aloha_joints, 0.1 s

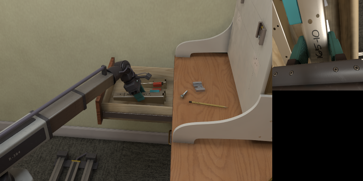R joints 29 177 177 -27 -76 -115, 711 -455 101, 0 -50 -87, -100 0 0, 42. Torso joints 378. Camera -577 -587 1051, 81 10 -58, 11 -99 -1
[0.503, 0.177, 0.177, -0.469, -1.330, -2.012, 0.45, 0.378]

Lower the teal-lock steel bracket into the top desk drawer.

[0.503, 0.177, 0.177, -0.469, -1.329, -2.012, 0.34, 0.351]
